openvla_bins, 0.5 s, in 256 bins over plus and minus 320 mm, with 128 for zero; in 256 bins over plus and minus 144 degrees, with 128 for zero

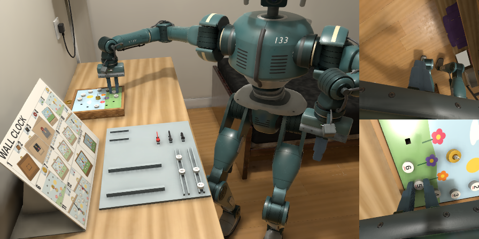R -293 -130 1458, 2 85 53, -99 9 -10, 18. L 367 95 868, 3 85 53, -83 -27 48, 0. Base. Camera 690, -3 -85 -52

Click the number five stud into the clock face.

128 131 130 128 128 128 0 128 128 128 128 128 128 0 128 128 128
